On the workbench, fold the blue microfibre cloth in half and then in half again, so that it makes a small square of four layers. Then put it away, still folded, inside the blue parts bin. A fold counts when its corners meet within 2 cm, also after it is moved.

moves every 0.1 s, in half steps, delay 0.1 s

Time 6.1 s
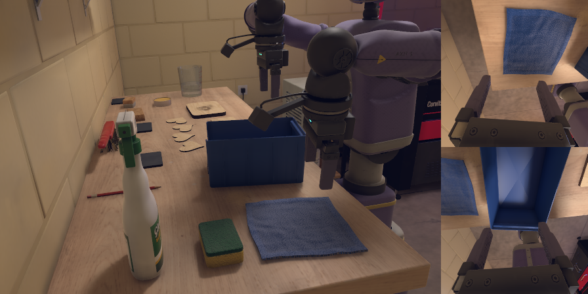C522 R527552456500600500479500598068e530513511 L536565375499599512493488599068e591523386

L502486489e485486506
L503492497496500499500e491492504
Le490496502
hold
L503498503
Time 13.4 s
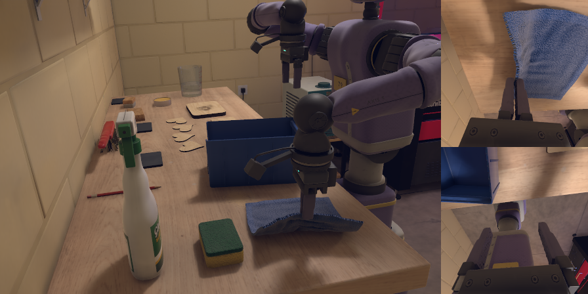C522 R547555490500600500479500598068e532514543 L535588387499600502492498600003e590528386

L499472549494500499507
L500480535496500499500
L501490520498500499500
hold
hold
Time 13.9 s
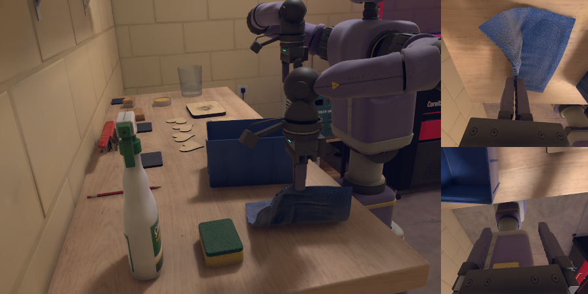C522 R547555490500600500479500598068e532514543 L534583396500600497492503600003e589526387

hold
hold
hold
hold
hold
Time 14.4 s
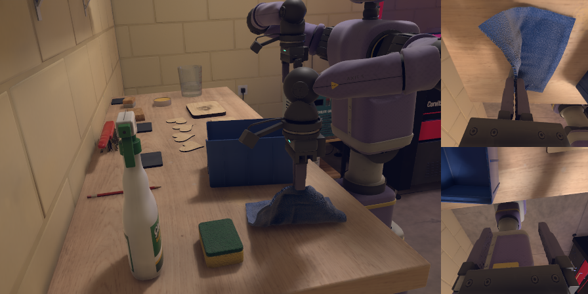C522 R547555490500600500479500598068e532514543 L534583396500600497492503600003e589526387

L503496505
hold
hold
hold
hold
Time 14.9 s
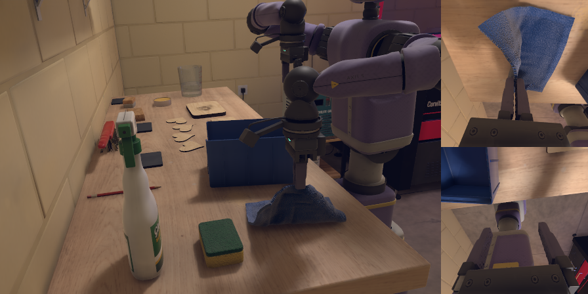C522 R547555490500600500479500598068e532514543 L534583396500600497492503600003e589526386

hold
hold
L503498505498500500500
L504504518496500501500e487490505
L503510532494500499500e479488507
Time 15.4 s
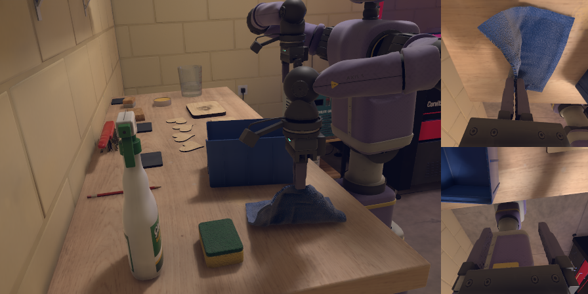C522 R547555490500600500479500598068e532514543 L534583397500600497492503600003e589526386

L503516549489500498500e467496510
L504524563487500499500
L503536565490500500500
L501546557
L501544547498500500500
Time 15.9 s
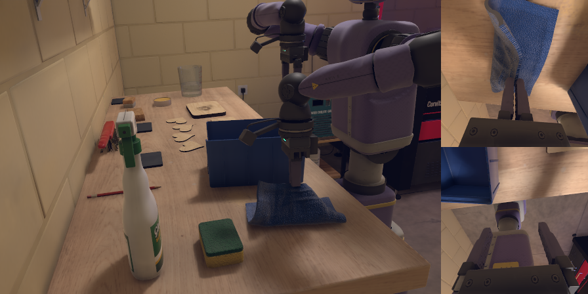C522 R546555490500600500479500598068e532514543 L535589410501599487492513599003e581525389

L500538537
L500530527
L501522520500500500515
L501510512
hold
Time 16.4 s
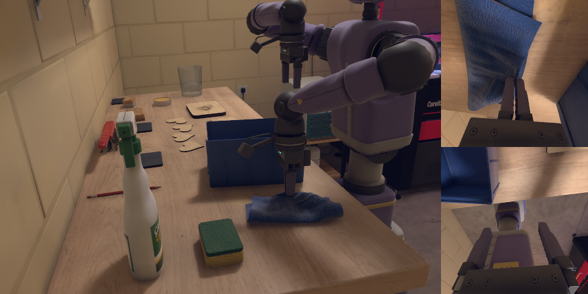C522 R547555490500600500479500598068e532514543 L534600419501599486492514599007e573529393

hold
L502498501500500500510
hold
hold
hold
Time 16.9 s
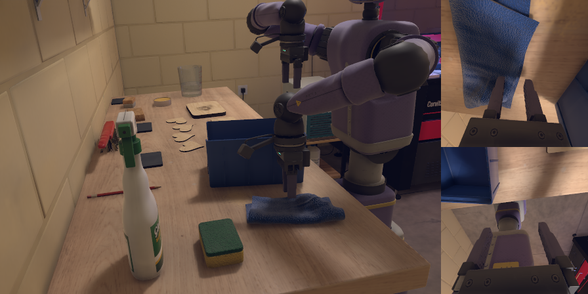C522 R546555490500600500479500598068e532514543 L534600419501599486492514599028e573529393

L503484503
L508470506500498500496
L519466504500490500500
L528470498500482500500
L537480493500474500500e528490487
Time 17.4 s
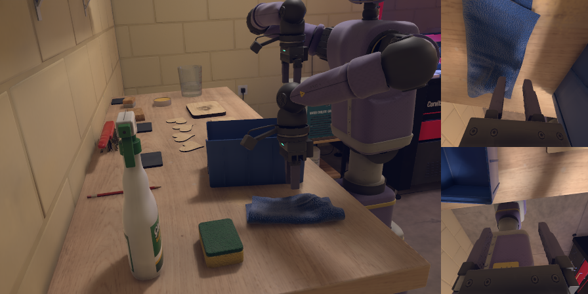C522 R547555490500600500479500598068e532514543 L538593419502599486485514598024e577526391

L541490490500470500500e526492490
L540498489500472500500e532502486
L539504489500476498500e530514487
L534510494500484498500e524524488
L526514498e517520492
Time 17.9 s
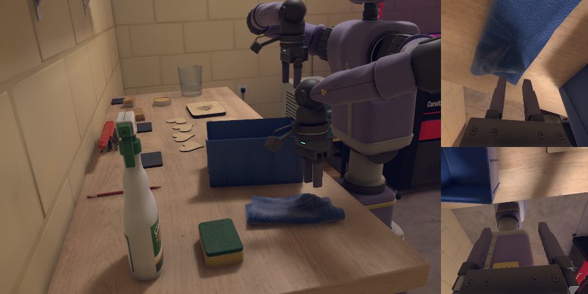C522 R547555490500600500479500598068e532514543 L548593416505599487463514592024e585528387

L515510501e504508499
L505502503500500500500e498500500
hold
L502498501
hold
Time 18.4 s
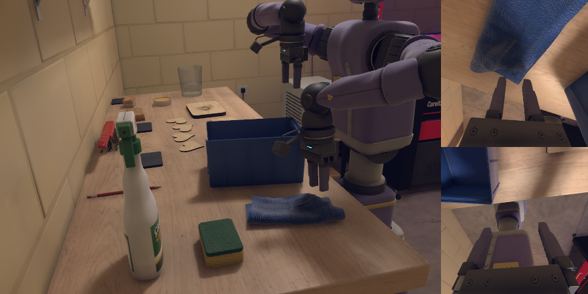C522 R546555490500600500479500598068e532514543 L549595416505599487462513592024e587530387

L502502501502504501500
L502506501504512501500
L502512500507520503500
L501516498509524504497
L503516497509524504500
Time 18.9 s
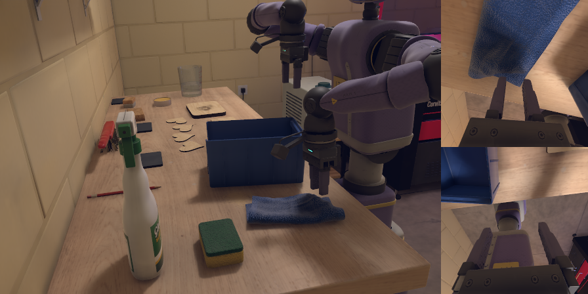C522 R547555490500600500479500598068e532514543 L549597415502600492473509596024e589530386

L502516500509520502500
L500518500504512501500
L498520500502506501500
L499518502
L500514502
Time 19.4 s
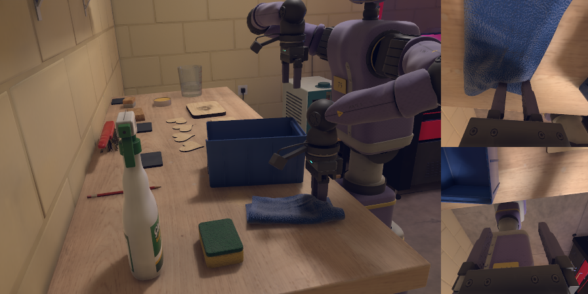C522 R546555490500600500479500598068e532514543 L549603415500600497485503599021e591533386

hold
L502502501
hold
hold
L500500502506500501500
L500500502511500502497
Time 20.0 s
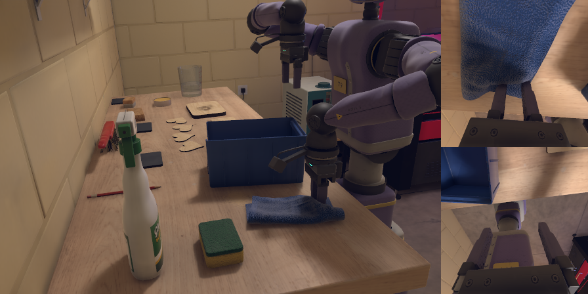C522 R547555490500600500479500598068e532514543 L549604415500600497485503599021e590533386

L502500500
L503500497
L503502495502500500497
L503502495502500500497
L503500495500500500497
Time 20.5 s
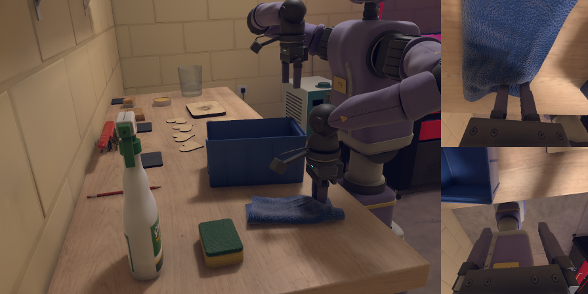C522 R546555490500600500479500598068e532514543 L549604414500600502486498599015e593534385

L503502495500500500497
L503502497500500500497
hold
L502500501500500500497
hold
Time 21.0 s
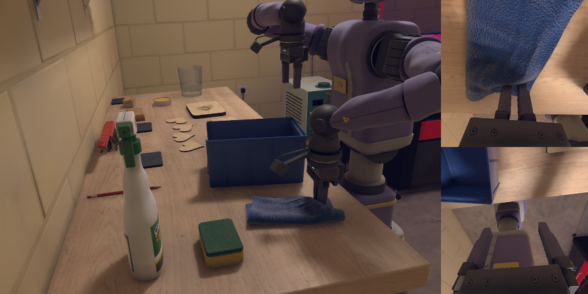C522 R546555490500600500479500598068e532514543 L549604413500600502486498599009e593534385

L503502503500498500497
hold
L503500503500500500500
L502500501500500500507
hold
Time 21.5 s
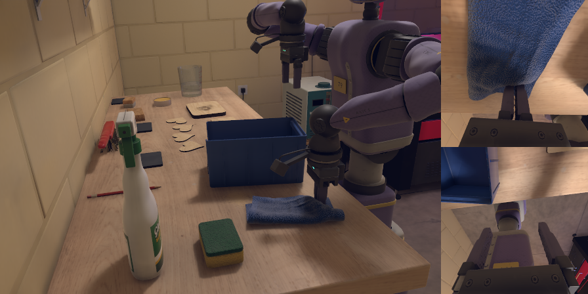C522 R547555490500600500479500598068e532514543 L549604413499600502485498599002e594534385

hold
hold
L503500503
L505492505
L510484506
L510480508
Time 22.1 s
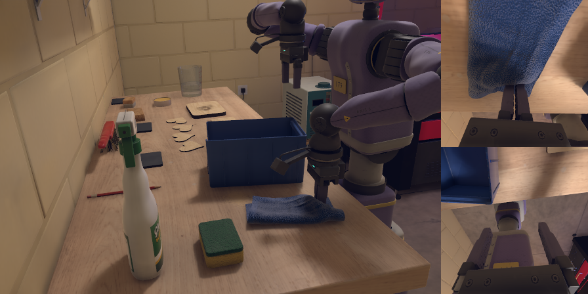C522 R546555490500600500479500598068e532514543 L550602413499600502485498599003e595533385

L510480508
L508486506
hold
hold
hold
L512500507498504500500
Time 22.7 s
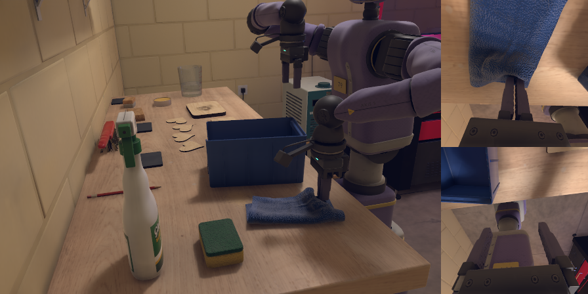C522 R547555490500600500479500598068e532514543 L551599414500600502485498599003e596533385

L522500513496506501500
L526500514496506499500
L528502516496506499500
L526502514496506499500
L524500513496506499500
